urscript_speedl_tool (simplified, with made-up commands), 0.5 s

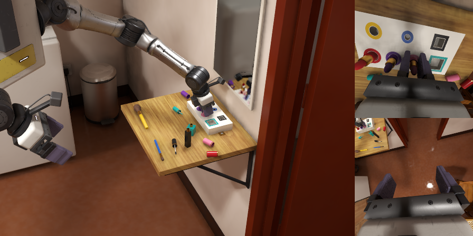R -270 697 866, 62 74 28, 37 4 -93, 94. L 131 1126 1616, 26 96 10, 39 -1 -92, 20. Base. Camera 2016, 0 58 81, 100 -1 0

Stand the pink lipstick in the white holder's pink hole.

right: speedl(in_tool([0.000, 0.000, 0.000, 0.00, 0.00, 0.00]), a=5)
right: rq_move(0)
left: speedl(in_tool([0.000, 0.000, 0.000, 0.00, 0.00, 0.00]), a=5)
left: rq_move(175)
set_base([0.000, 0.000, 0.000])
